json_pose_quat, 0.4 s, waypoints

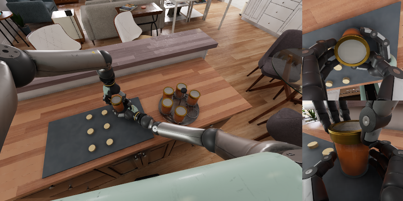R 621 103 52, 71 69 -13, 70 -72 -1, 68, tips 0 -42 145, 23 43 146, 0 43 147, -23 42 146. L 625 109 113, 0 0 -100, -21 -98 0, 69, tips 0 43 145, 23 -41 147, 0 -44 147, -23 -33 146. Base. Camera 129 -15 738, 58 -12 -80, -19 -98 0
{"right": {"position": [0.621, 0.103, 0.052], "rotation": [0.250, -0.698, -0.282, -0.609], "gripper": 0.068, "thumb": [0.000, -0.042, 0.145], "index": [0.023, 0.043, 0.146], "middle": [0.000, 0.043, 0.147], "ring": [-0.023, 0.042, 0.146]}, "left": {"position": [0.625, 0.109, 0.113], "rotation": [0.001, -0.995, 0.104, 0.002], "gripper": 0.069, "thumb": [0.000, 0.043, 0.145], "index": [0.023, -0.041, 0.147], "middle": [0.000, -0.044, 0.147], "ring": [-0.023, -0.033, 0.146]}, "base": [0.000, 0.000, 0.000]}

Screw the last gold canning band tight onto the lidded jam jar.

{"right": {"position": [0.620, 0.105, 0.055], "rotation": [0.245, -0.698, -0.280, -0.612], "gripper": 0.080, "thumb": [0.000, -0.049, 0.145], "index": [0.023, 0.049, 0.146], "middle": [0.000, 0.049, 0.147], "ring": [-0.023, 0.049, 0.146]}, "left": {"position": [0.626, 0.109, 0.121], "rotation": [0.000, -0.996, 0.093, 0.002], "gripper": 0.084, "thumb": [0.000, 0.049, 0.145], "index": [0.023, -0.048, 0.147], "middle": [0.000, -0.053, 0.147], "ring": [-0.023, -0.052, 0.146]}}
